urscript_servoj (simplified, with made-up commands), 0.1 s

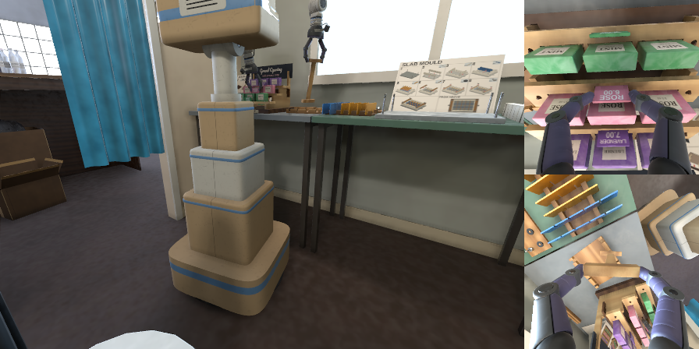R joints 110 34 -106 95 -83 16 9, 417 -280 1069, 0 0 -100, -77 64 0, 73, tips 0 -46 146, 0 44 146. L joints 85 7 -100 68 -65 -14 45, 511 98 939, 29 -9 -95, 25 97 -1, 50, tips 0 33 146, 0 -33 146. Torso joints 594. Base. Camera -894 -556 897, 87 38 -32, 40 -92 -1
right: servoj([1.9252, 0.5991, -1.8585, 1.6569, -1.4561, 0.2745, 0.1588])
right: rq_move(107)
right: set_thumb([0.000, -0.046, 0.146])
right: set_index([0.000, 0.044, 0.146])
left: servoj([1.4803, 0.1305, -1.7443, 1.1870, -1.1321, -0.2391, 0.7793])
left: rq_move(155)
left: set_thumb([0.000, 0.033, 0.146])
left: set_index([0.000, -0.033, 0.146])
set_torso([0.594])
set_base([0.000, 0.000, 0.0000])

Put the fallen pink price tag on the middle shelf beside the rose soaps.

right: rq_move(137)
right: set_thumb([0.000, -0.021, 0.142])
right: set_index([0.000, 0.009, 0.138])
left: servoj([1.4710, 0.1284, -1.7484, 1.1790, -1.1211, -0.2434, 0.7730])
left: rq_move(185)
left: set_thumb([0.000, 0.022, 0.144])
left: set_index([0.000, -0.015, 0.142])
set_base([0.000, 0.000, -0.0001])
